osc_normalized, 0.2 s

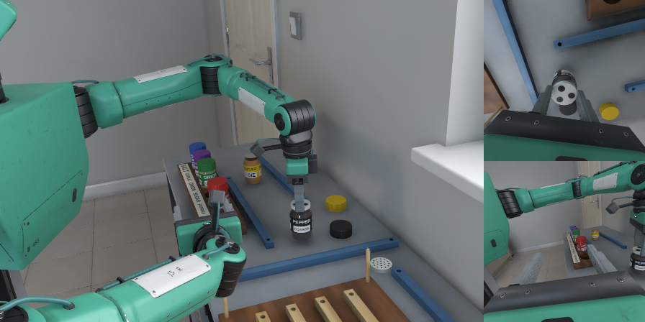R 445 19 200, -37 93 -1, 93 37 -1, 84. L 621 229 107, 1 1 -100, -5 100 1, 45. Base. Camera 699 -781 639, -19 91 -38, 98 17 -9

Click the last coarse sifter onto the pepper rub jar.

[0.000, 0.000, 0.000, 0.000, 0.000, 0.000, -0.53, 0.003, -0.002, -0.048, 0.000, 0.000, 0.000, 0.35, 0.000, 0.000, 0.000]
